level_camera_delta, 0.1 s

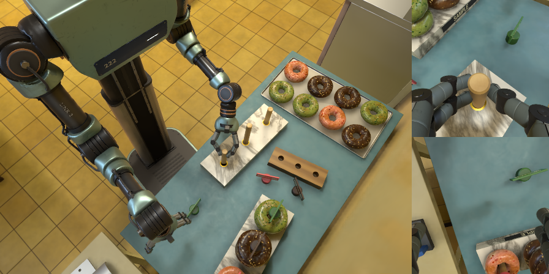R -146 962 131, 0 100 0, 76 0 65, 126, tips 0 -75 146, 12 74 147, -12 74 147. L 41 1058 446, -9 70 -71, -99 1 13, 14, tips 0 15 145, 12 -15 146, -12 -16 146. Base. Camera 1190, -3 90 44, 100 3 0

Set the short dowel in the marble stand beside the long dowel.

R500500500 L499511497501500500486t500478489i500518492m500519492 B500500500
